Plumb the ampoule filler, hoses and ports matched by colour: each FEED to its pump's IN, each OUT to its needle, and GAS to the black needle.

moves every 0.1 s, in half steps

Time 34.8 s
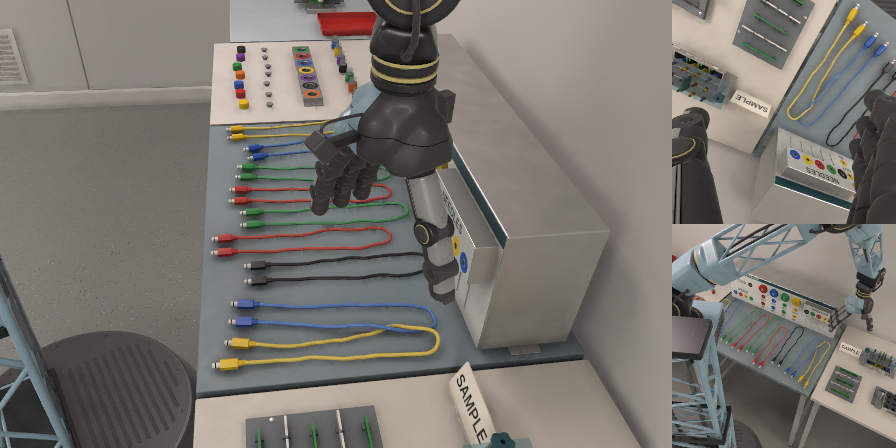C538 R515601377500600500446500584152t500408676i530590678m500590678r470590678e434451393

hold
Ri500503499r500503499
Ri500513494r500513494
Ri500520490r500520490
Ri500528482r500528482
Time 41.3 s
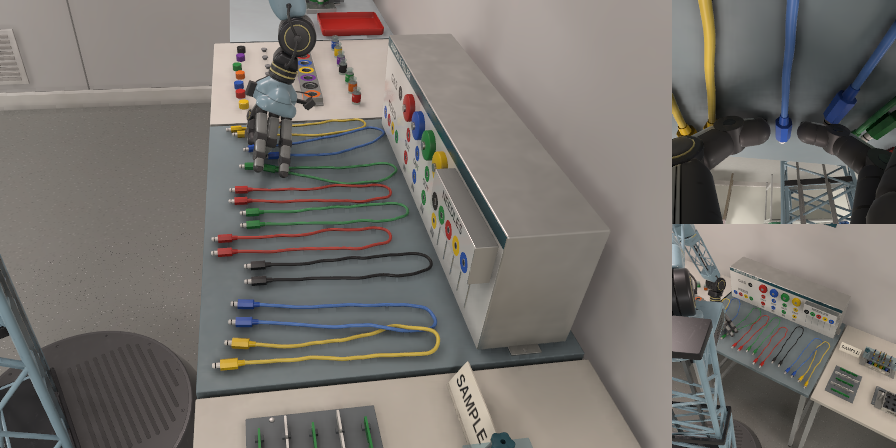C538 R457678548464591482535496407025t500475658i530624658m500523660r470625657e443506568

Ri500501499e498506502
R504502501i500500499
Ri500499501
Ri500500501
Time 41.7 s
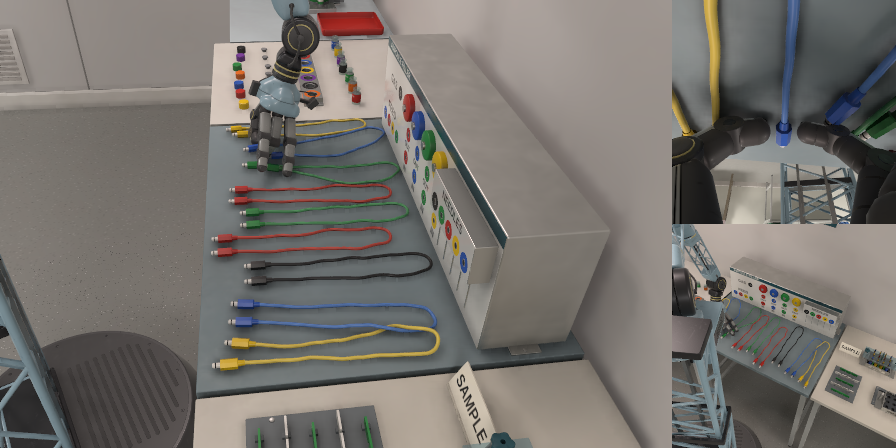C538 R458678548464592482535496407025t500475658i530624657m500523660r470625657e442507568

Ri500498502
Ri500500501
R500500498t500501500
R498502498499500504500t500505500i500501499m500496500
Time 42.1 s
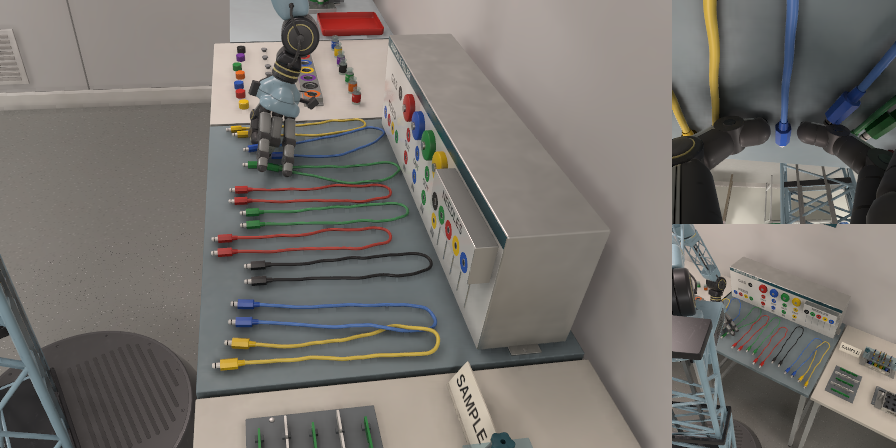C538 R458678548464591482535495407025t500475658i530624657m500523660r470625657e442507569

R498502498497500507500m500495500
R498502498
R498504498500500502500t500503500m500495500
Rt500503500m500495500
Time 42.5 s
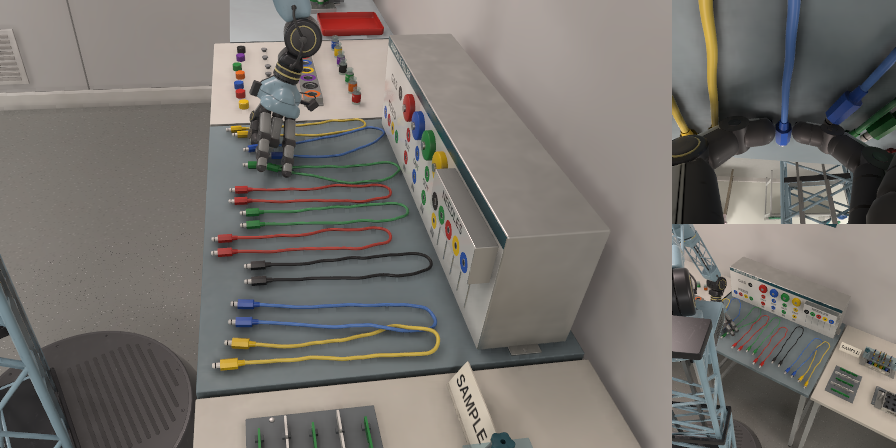C538 R457678548462590481536495407014t500480658i530626656m500517660r470625657e442508569

Rm500495500
Rt500500499m500497498r500499501
Rt500510494i500495504m500482489r500496503
R500498498t500519489i500493506m500470479r500493506
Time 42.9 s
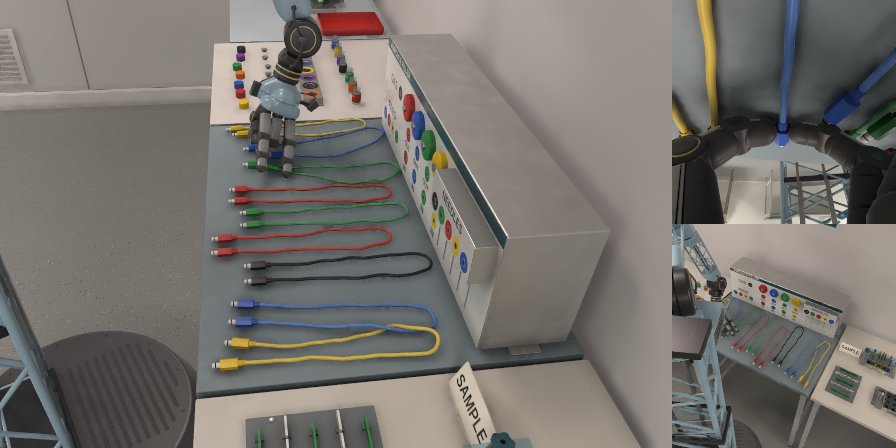C538 R457678548462590480536495407010t500481657i530625656m500514659r470622659e442508569

R500492500t500523486i500493506m500466474r500493506
R498482500i500493506m500466474r500492506
R500476500t500523485i500492506m500465473r500492506
R500482500t500521486i500492506m500467476r500492506
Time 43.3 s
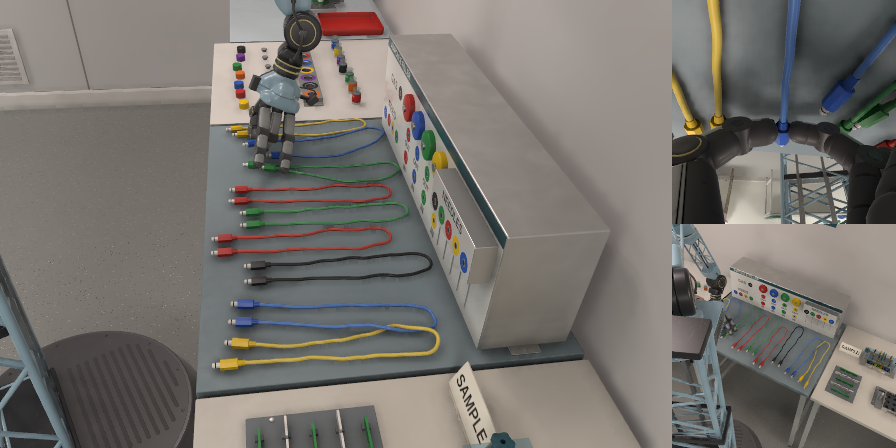C538 R457675548462590481536495407009t500482658i530616664m500514660r470613666e442505569

R500492500500500502500t500519489i500492506m500470480r500492505
R500498500t500516491i500492505m500475484r500492505
Rt500513493i500492505m500479488r500492505
Rt500512494i500492505m500480489r500492505
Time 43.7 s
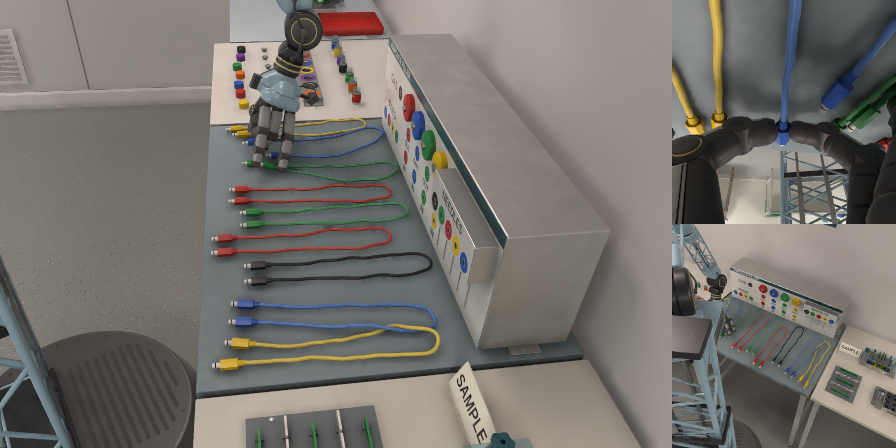C538 R457674548461590481536496407009t500482658i530608669m500514660r470604672e442504568

Rt500512493i500492505r500492504
R502484498i500492505r500496502
R505462495504496499500i500492504r500498501
R518448486514476497500r500498501
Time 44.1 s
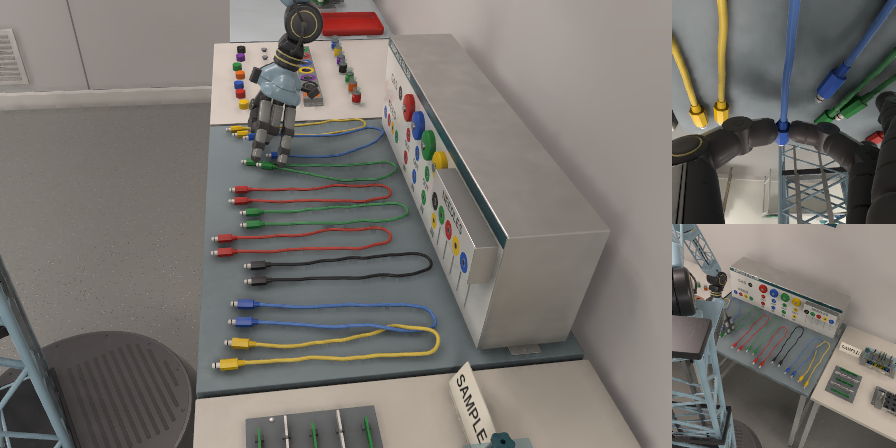C538 R458669547462591482539498408009t500482658i530599675m500514661r470599675e442500568

R534444475526450495500
R546456465531432494500t500514492i500496501m500478486r500499500
R553474459533426492500t500516490i500497501m500474483r500499500
R551488460530422488500t500519488m500470479r500499500
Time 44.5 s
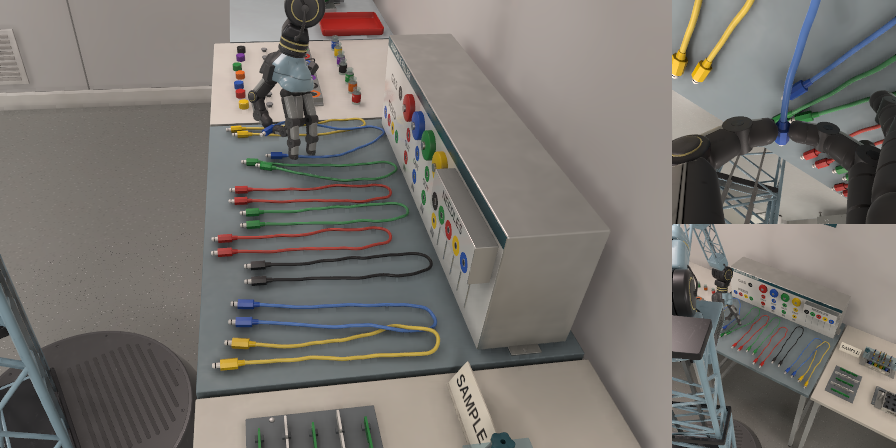C538 R469661540476596488580513441009t500482658i530595676m500514661r470596676e452485554

R550494462528422487500t500521486m500467476r500498500
R546496465526420485500t500525483m500463470
R546498465521418482500r500499500
R546498465519416480500
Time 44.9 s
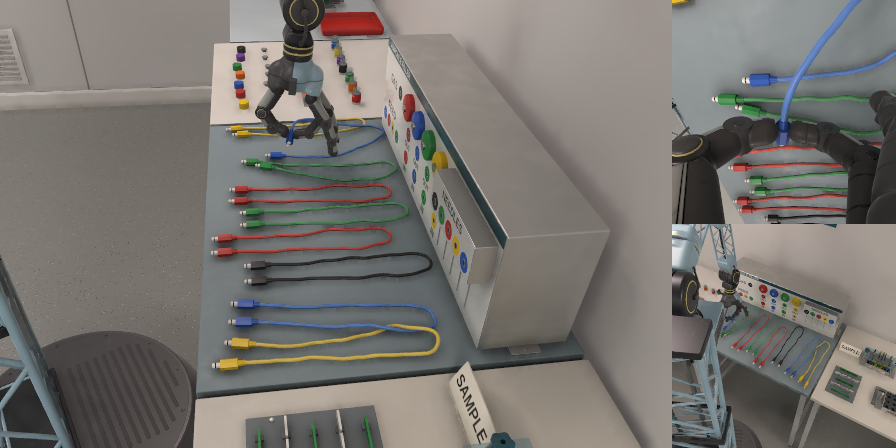C538 R480661532493600496600507501009t500482658i530595676m500514661r470594676e465478534

R545498467514416479500
R544498465510416478500
R542498466508416476500
R544498465503416473500
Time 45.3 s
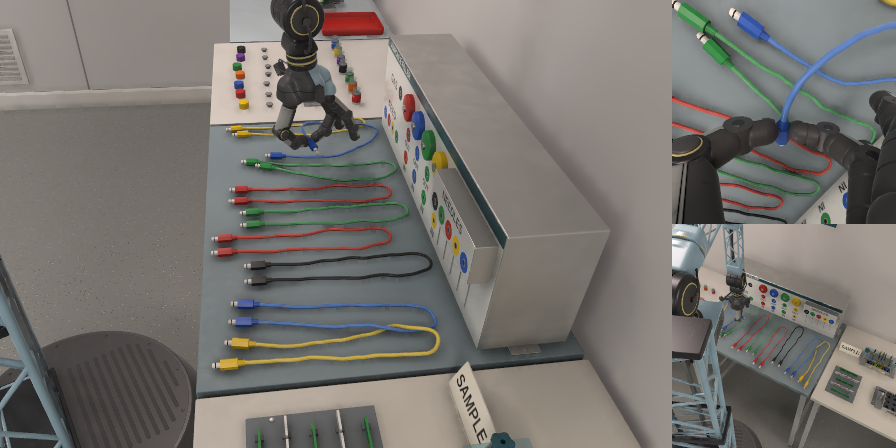C538 R490660525510599505578489562009t500482658i530595676m500514661r470594676e472476518

R546498465501416471500
R548498464496418470500
R549500460492418467500
R555504457487420466500
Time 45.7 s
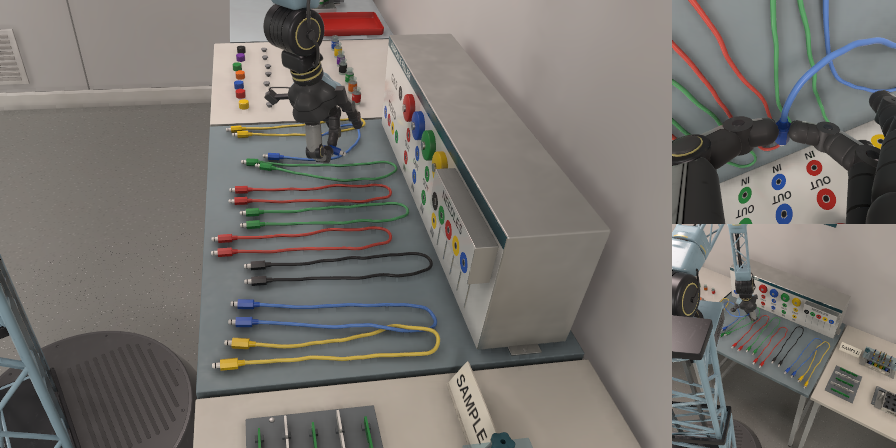C538 R500660518525596513529480593009t500482658i530595676m500514661r470594676e474478517

R565508455485422464500
R572516452486434468500
R578526449490458478500
R571530456493482487500
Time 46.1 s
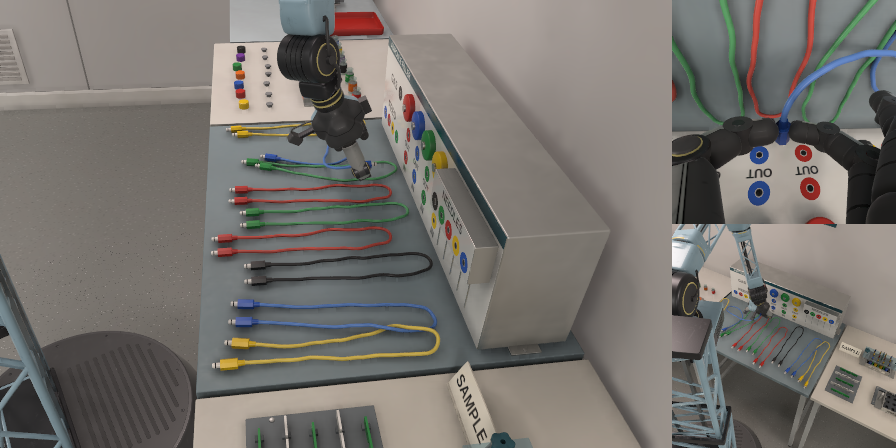C538 R517664507538590520477489597009t500482658i530595676m500514661r470594676e475489521

R553526468
R529518482500500498500
R511506494
Rt500523484m500464472
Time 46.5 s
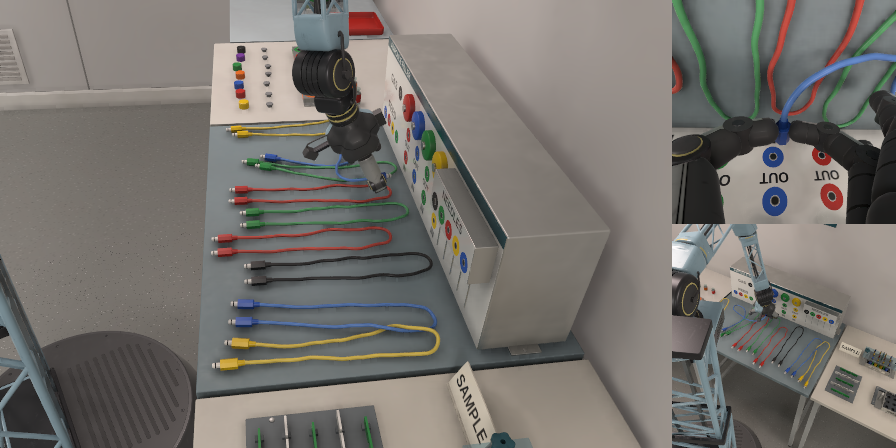C538 R523667504539590520475489596009t500482658i530595676m500514661r470594676e478494517

Rt500520487i500496502m500468477r500496502
R500500500t500517489i500492503m500472481r500493503
R504502499t500514492i500492503m500477486r500493503
R524502500t500512493i500498501m500480488r500498501
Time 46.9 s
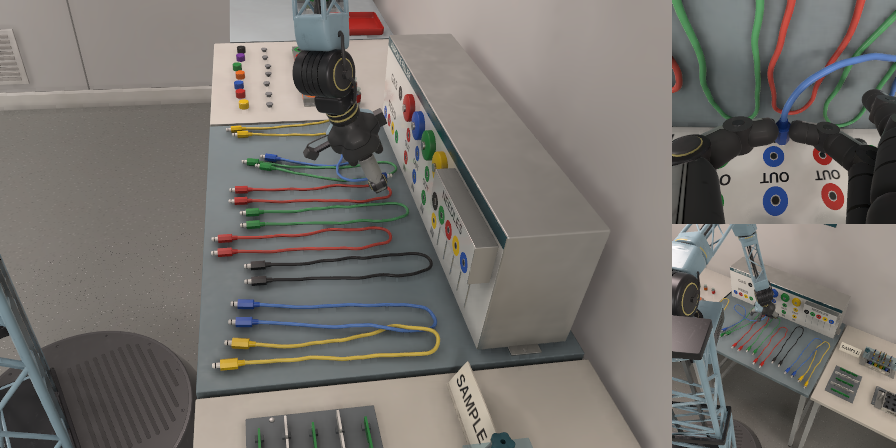C538 R524668504539590520476489596009t500482658i530587679m500514661r470588679e478494517

R546504497i500503499r500502499
R549504499i500505498r500504498
R539502501
R525498503i500503499r500503499
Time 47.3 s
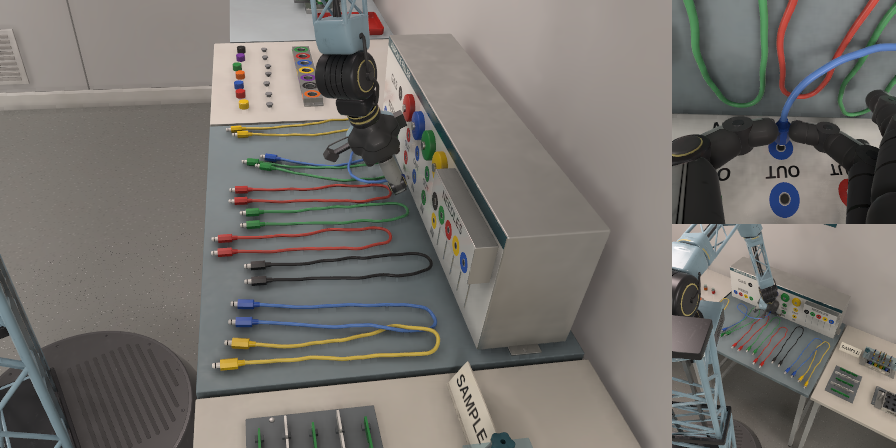C538 R534668504539590520476489596009t500482658i530592677m500514661r470592677e480495512

R515498503i500502499r500503499
R513500502i500502499
R513500502
R513498502
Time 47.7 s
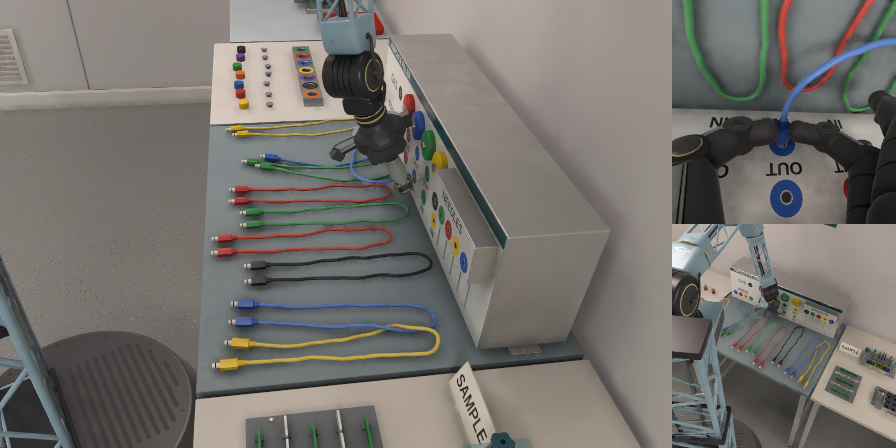C538 R536668504539590520476489596009t500482658i530594676m500514661r470594676e481496511

R515498503t500514492m500478486
R519498505t500516490m500474483
R523496504t500518489m500471480
R521496504t500520487m500468477
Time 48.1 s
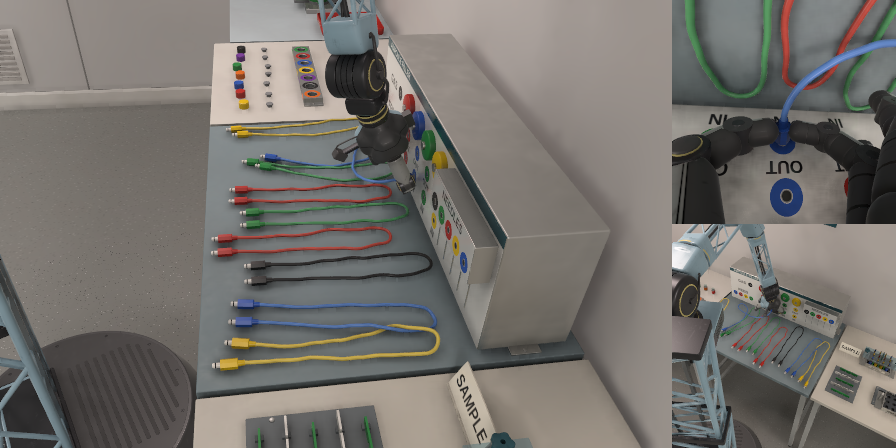C538 R537668504539590520474490596009t500482658i530594676m500514661r470594676e481496510

Rt500522485m500465473
Rt500524483m500462470
hold
Rt500520487m500468477
R515498503t500508496m500486493
R509498502t500499500m500499500
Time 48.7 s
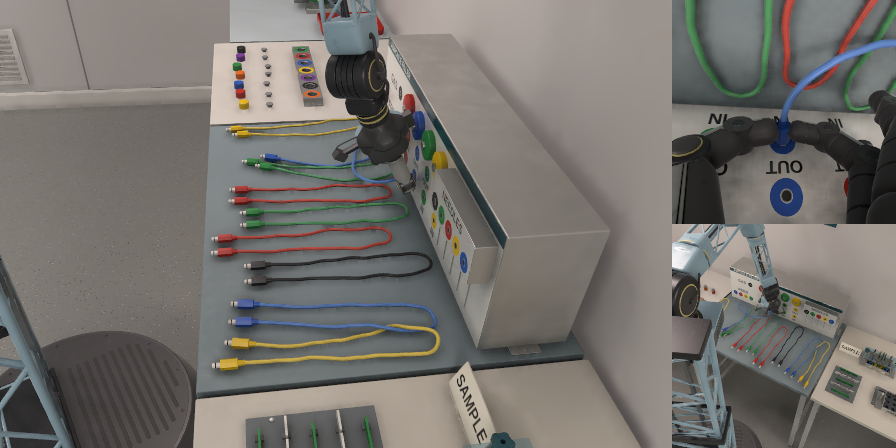C538 R537668504539590521473490596009t500482658i530594676m500514661r470594676e481496510

R504498501m500501500
R500500500t500499500
R492500500t500499500
R484500499t500497500m500501500
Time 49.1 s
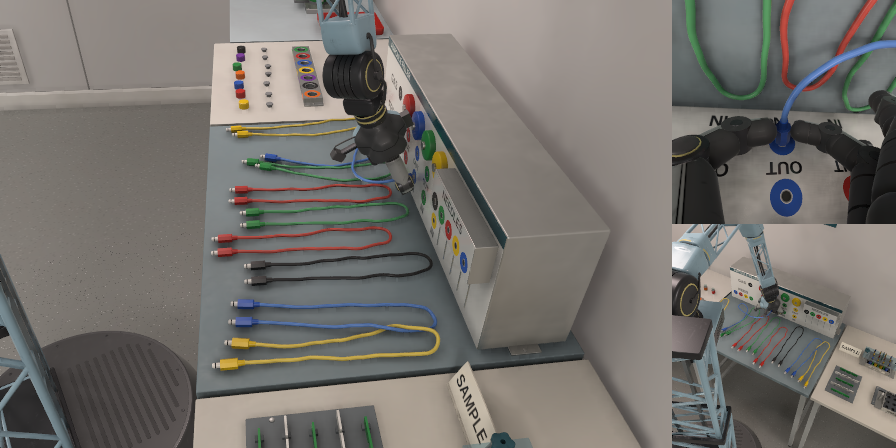C538 R536668504539590520475490596013t500481658i530594676m500516661r470594676e481496511

R480502502500500500500m500501499
R483504507500498500500i500506497m500502500r500506497
R489504506t500501500i500516492m500501499r500518491
Ri500517491r500520489
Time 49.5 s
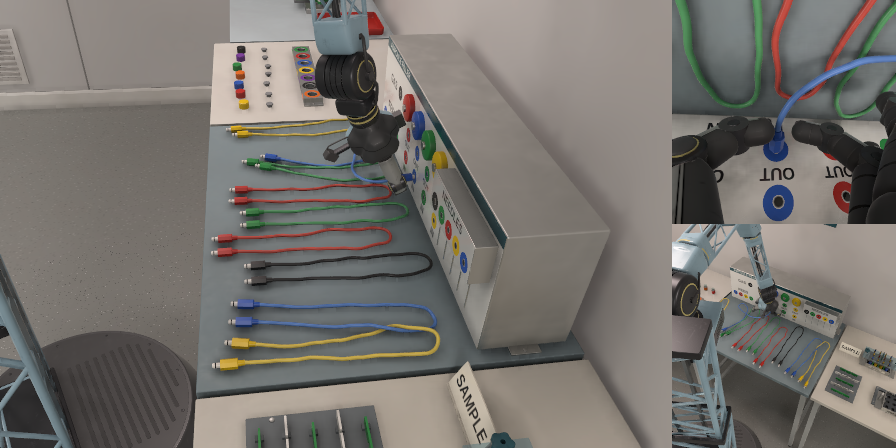C538 R533669505539590520474490596015t500479658i530604672m500518661r470605671e480496513

Ri500519488r500518488
Ri500513491r500511492
Rt500502500i500513490m500498500r500511491
R502502498t500505500m500495500
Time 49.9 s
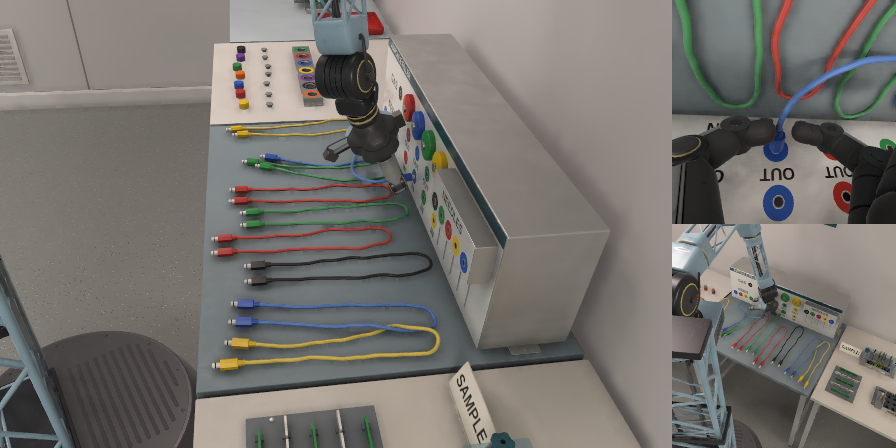C538 R533669505539590520474490596013t500481658i530621660m500517660r470621660e480496513

R503504495m500495500
Rt500505500i500502498m500495500
R502500500t500504500m500495500
R502498502t500499500m500495500
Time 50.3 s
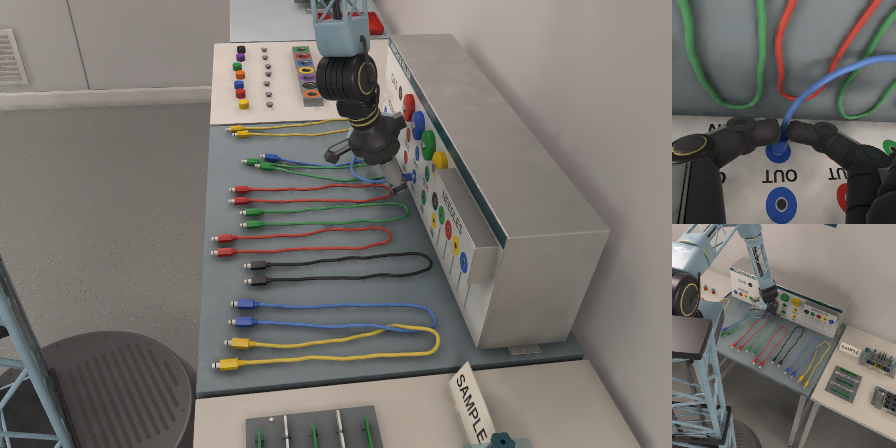C538 R533669504539590520474490596004t500485659i530624657m500512661r470624657e480497513

R503496506t500501498m500497498
R507496507t500504497i500496504m500494496r500496504
R513496506t500506497i500493506m500492495r500493506
R520496507i500493506r500493506
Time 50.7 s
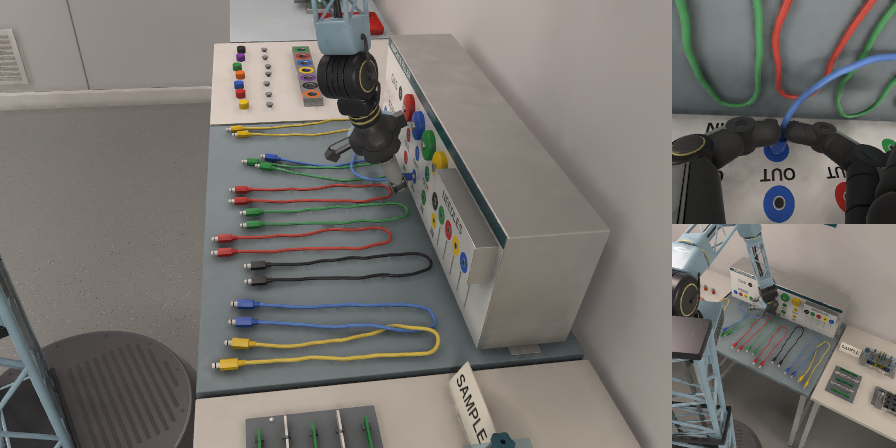C538 R533669505539590520474490596003t500485657i530620661m500511660r470620661e480496513

R526494507502498500500i500492506r500492506
R530494511i500492506r500492506
R535492512i500492506r500492506
R531494513i500492505r500492505
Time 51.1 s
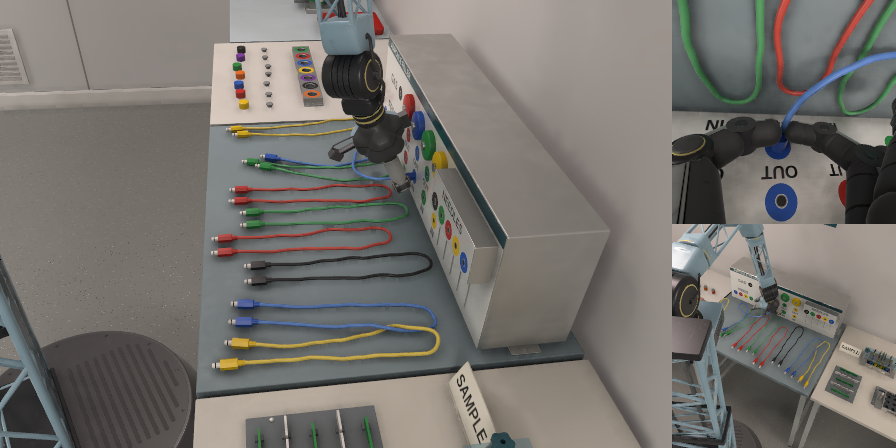C538 R535669505538590520474489596002t500485657i530611668m500511659r470611668e481496510

Ri500492505r500492505
R522496510i500492505r500492505
R509498504i500492505r500492504
R503500504
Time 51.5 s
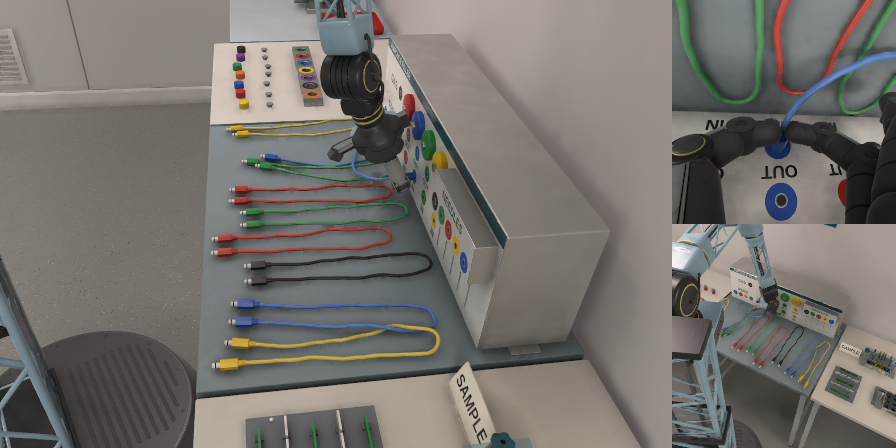C538 R535669505539590521474489596002t500485657i530602674m500511660r470601674e481496511

R498500500
Ri500499500m500492496r500495502
Rm500493497
Rt500504498m500494497
Ri500498501
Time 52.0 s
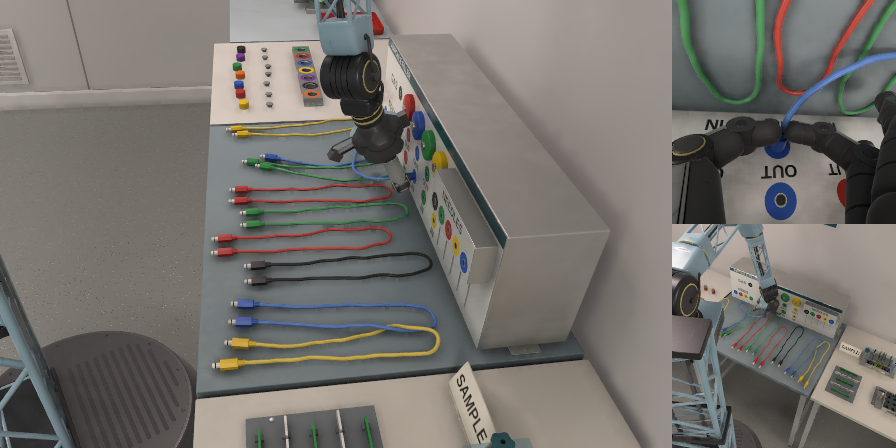C538 R535669505539590521473489596002t500485658i530599674m500511660r470595676e481496511

Rr500501500
Rt500501499i500504498m500498498r500507497
Rt500495500i500515491m500506499r500517491
Rt500490501i500516490m500511500r500522486
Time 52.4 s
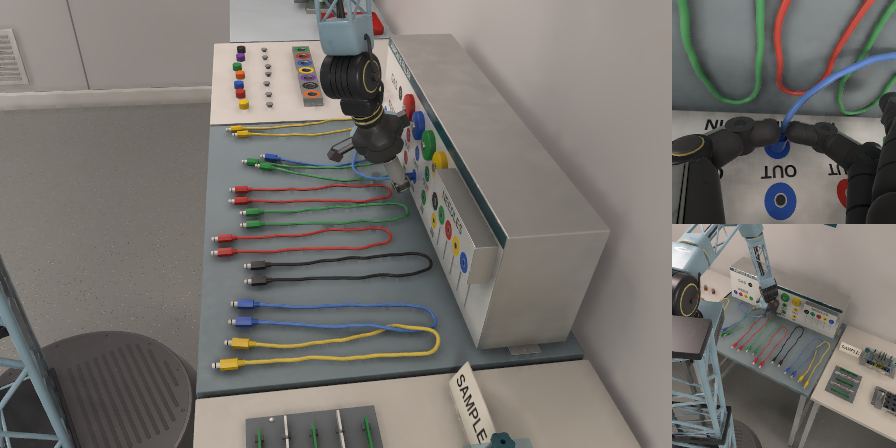C538 R535669505539590521473489596007t500483657i530606671m500513659r470606671e481496511

Rt500489501i500520485m500512500r500520486
Rt500492500i500515488m500508501r500514489
Rt500496500r500508493
hold
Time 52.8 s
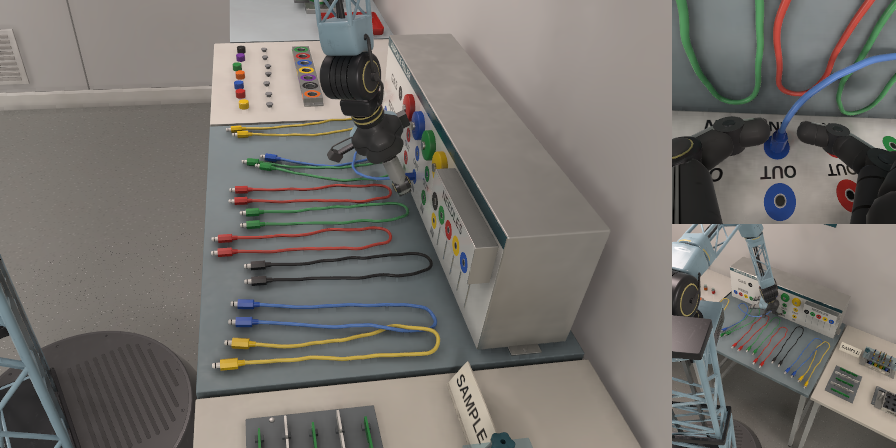C538 R534669505539590521473489596025t500474658i530623658m500523660r470623658e481496511

hold
hold
R498498500t500501500
R491486498
R482472493
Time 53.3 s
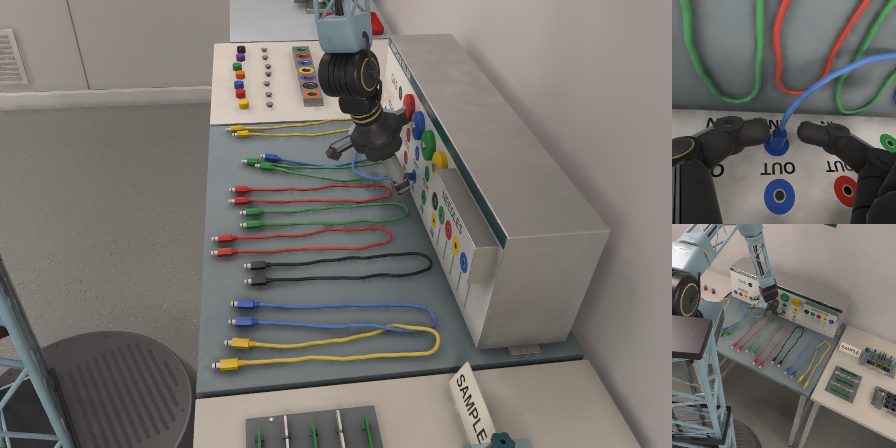C538 R533667505539590521473489596025t500474658i530624657m500523660r470624657e480495512

R460456493
R438446495500504500500
R419450503506522511500
R408462509514544522500
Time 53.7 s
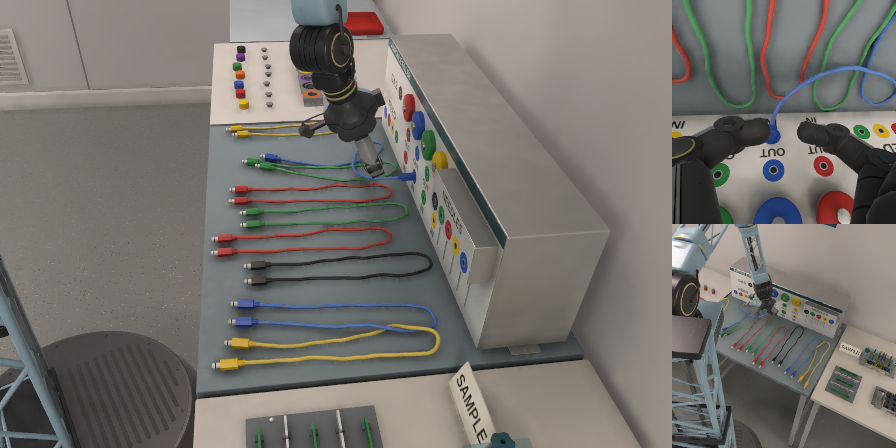C538 R519656505537591520485485598025t500475658i530624657m500523660r470624657e476483514

R417476512520560529500
R428486518521570535500
R437494524519576537500
R444498525515578538500
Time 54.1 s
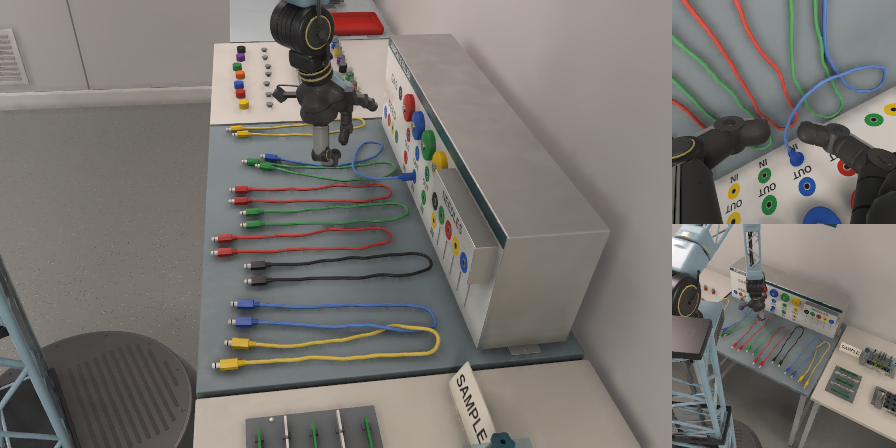C538 R503654508524596516542475587025t500475658i530624657m500523660r470624657e477473502

R450504526513580536500
R454506527511580535500
R457508529506580533500
R459508530504580532500
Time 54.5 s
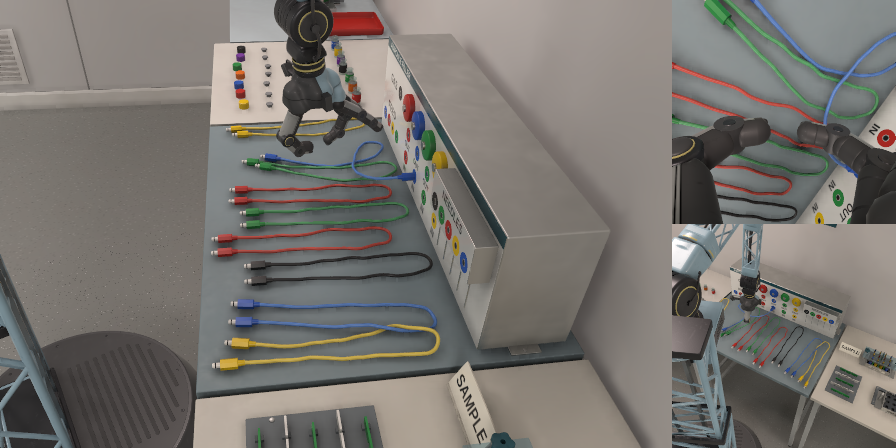C538 R492655514508599512589488543025t500475658i530624657m500523660r470624657e478472494

R459510532500580531500
R460510528497580529500
R458510528493580528500
R460510528491580528500
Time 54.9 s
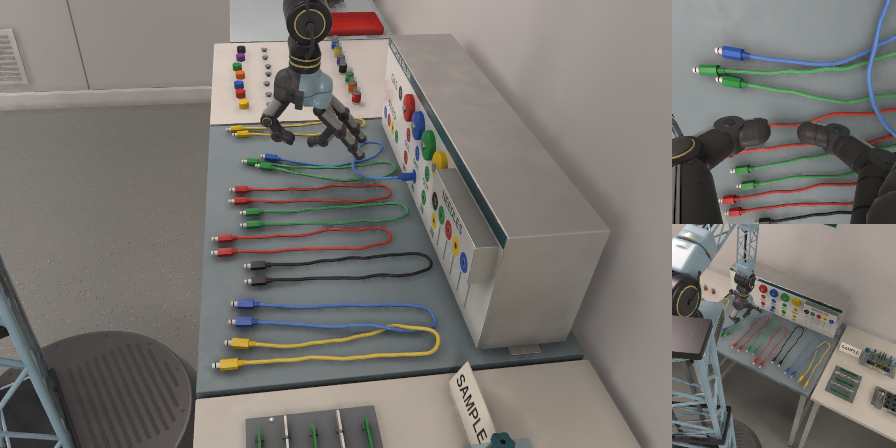C538 R483657520492599509598509482025t500475658i530624657m500523660r470624657e478474499

R461510532487578527500
R459510530482578526500
R457512530480578524500
R455512531478578524500
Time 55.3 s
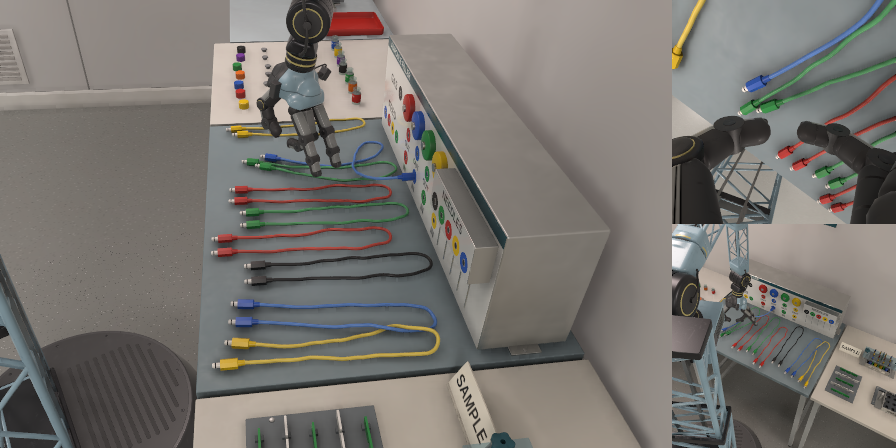C538 R473660527477597505566519428025t500475658i530624657m500523660r470624657e474477515

R453512533474578523500
R452512536471576522500
R448514538469570520500
R448512536471562518500
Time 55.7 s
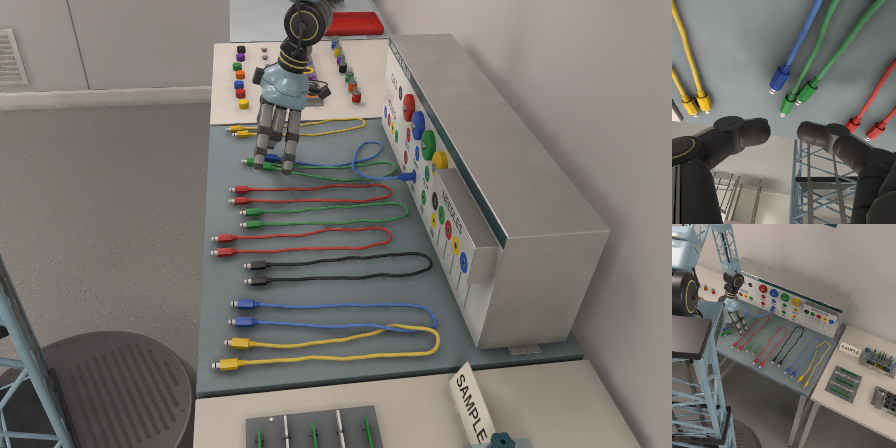C538 R462662535463593501514506401025t500475658i530624657m500523660r470624657e466484536

R457510530476548513500
R466508525483532509500
R480506514491516506500
hold
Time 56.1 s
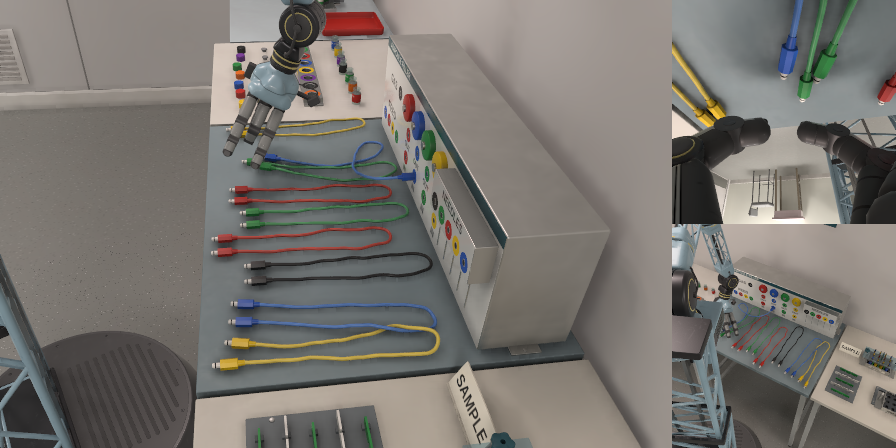C538 R456664539458591499492495400025t500475658i530624657m500523660r470624657e459489547

R500500498
hold
R498500500
R488512500
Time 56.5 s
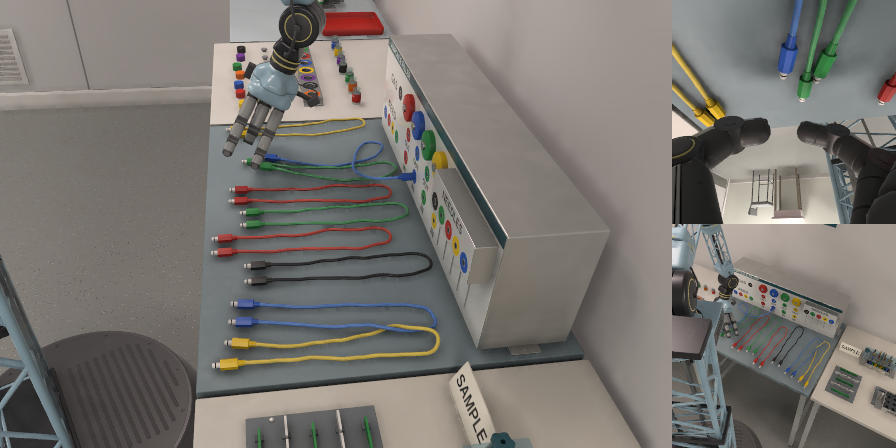C538 R456664539458591499493495400025t500475658i530624657m500523660r470624657e459489547

R476526500
R465540498
R461548499500500498500
R473548499
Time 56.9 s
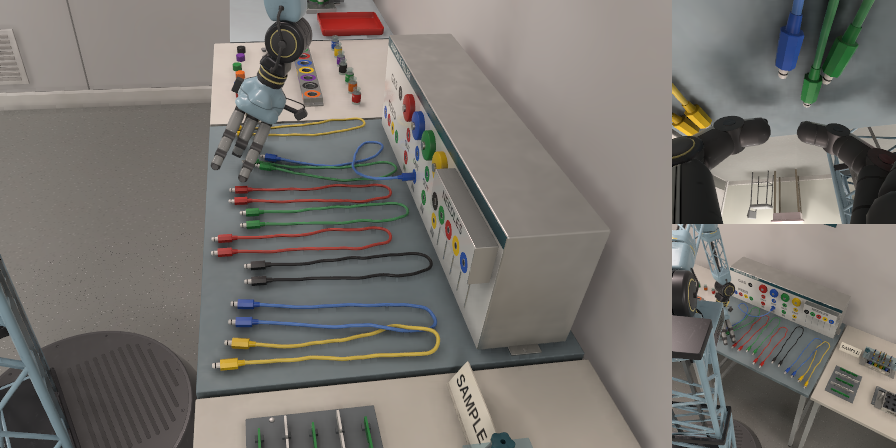C538 R448673539458591499493495400025t500475658i530624657m500523660r470624657e461495547

R494540499
R514526499
R526516499504498499500i500498502
R536510497i500498503
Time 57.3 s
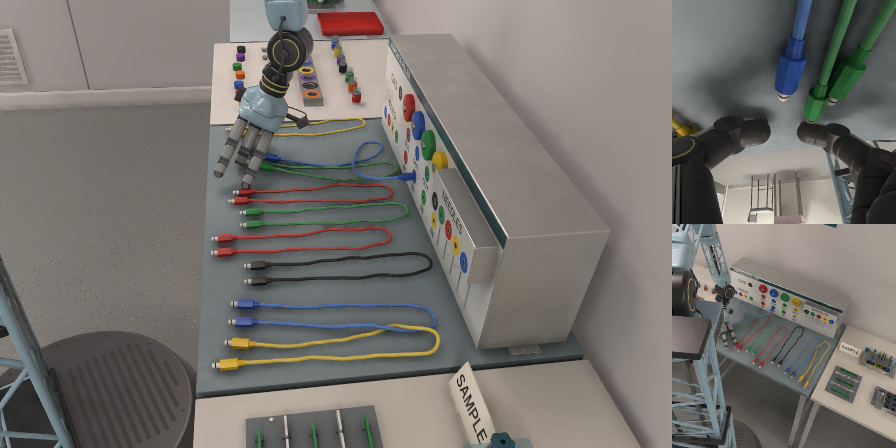C538 R451678539459591497492493401025t500475658i530630651m500523660r470624657e460501550

R548506495
R548504493506498501500i500495505
R548502495i500492508
R548502495i500491509
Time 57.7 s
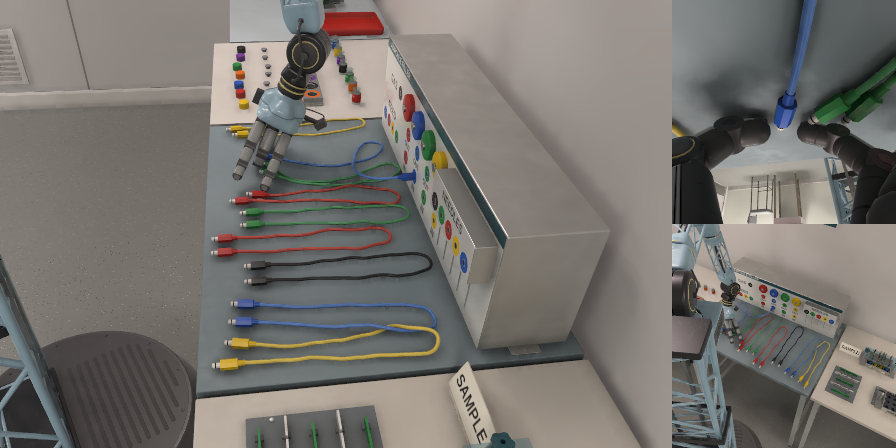C538 R461678538459591497493494400025t500475658i530628654m500523660r470624657e462503548

R546502495i500490510
R538502495t500499500i500498502
R526502497i500501499
R516502499i500501499
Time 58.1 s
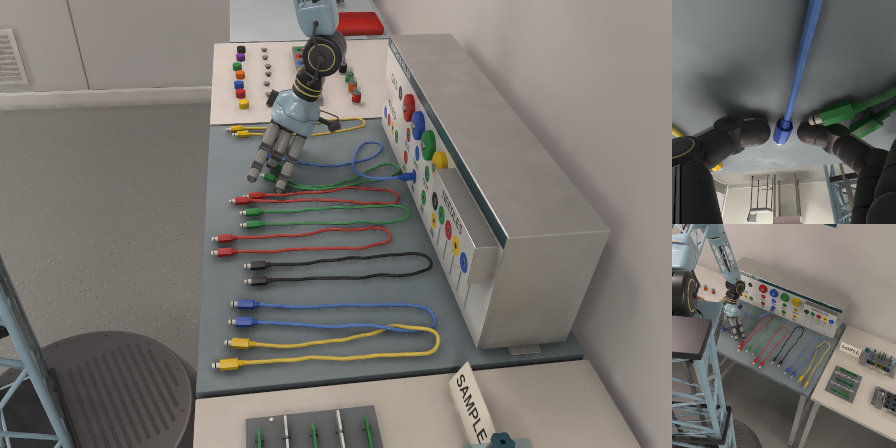C538 R468678537459591498493495400025t500475657i530624658m500523660r470624657e464505546

Ri500503497m500501500
R504500499t500499501i500503497
hold
Ri500503497
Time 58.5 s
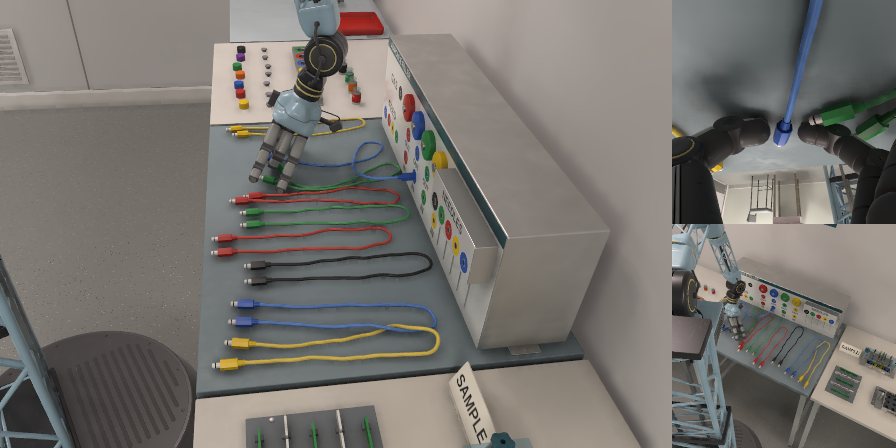C538 R468678537459591498493495400026t500475657i530624657m500524660r470624657e464505546

Ri500501499
Ri500500499
R502502500t500503501m500496500
R504504501503500504500t500505500m500495500
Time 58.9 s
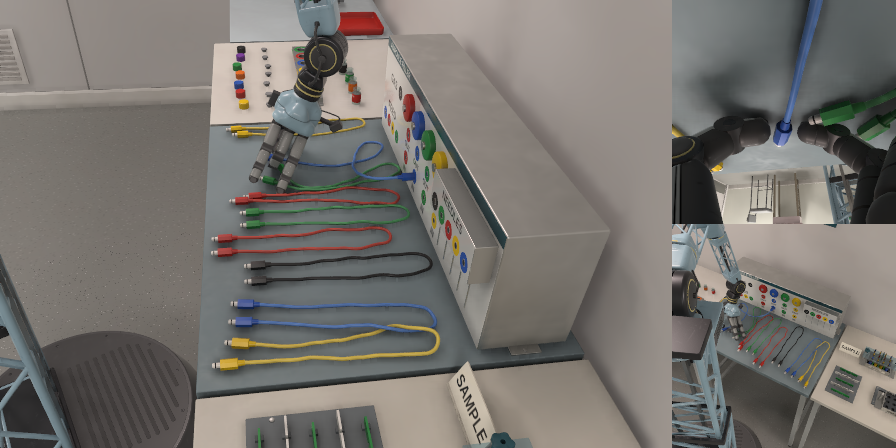C538 R468678537458591498493495400023t500476658i530624658m500522660r470624657e464505546

Ri500501499m500495500
R504504499m500495500
R502506500t500503500m500495500
Rm500495500
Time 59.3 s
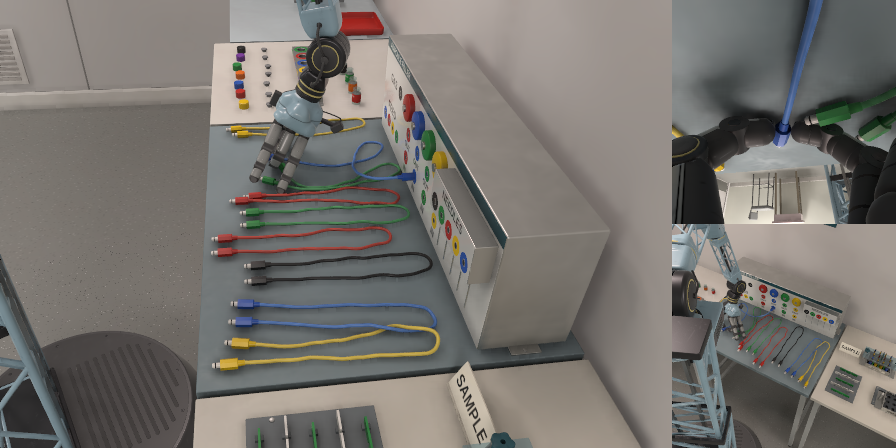C538 R469678537458591499492495400014t500480657i530624657m500517660r470624657e464506546

Rt500503501m500498500
Rt500503499i500499500m500491496r500499501
R502502500t500513493i500496503m500477486r500496504
R502496500t500521487i500493506m500466474r500493506
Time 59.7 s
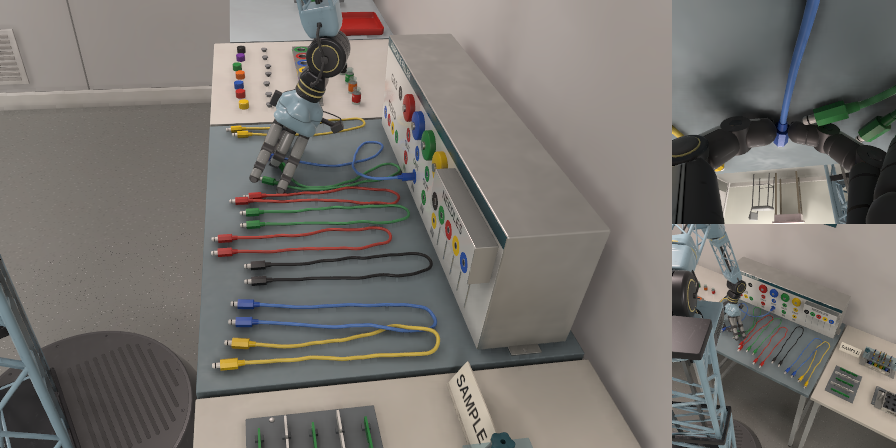C538 R469678537458591498492495400009t500481657i530623659m500513659r470623659e464505545

R500488500t500523485i500490508m500465473r500492506
R500478502t500524485i500489509m500465473r500492506
R500478502t500524484i500491507r500492506
Rm500464472r500492505
